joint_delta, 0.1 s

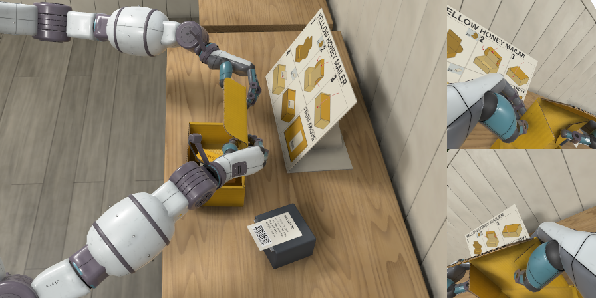R joints 59 47 -21 94 68 -36 59, 882 -300 170, 36 83 -42, 92 -40 1, 8, tips 22 41 152, 30 69 154, 6 70 154. L joints 90 17 -57 64 100 -36 25, 932 -153 168, -20 -89 -42, -97 23 -1, 8, tips 21 -43 152, 29 -72 154, 6 -70 153. Torso joints 407. Base. Camera 476 -1179 1197, 25 63 -74, 94 -35 2

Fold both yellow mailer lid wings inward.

R500500500499500500500492t500504500i500498500m500499500 L500500499502498502502492t501499500i500504499m500501500 B500500500
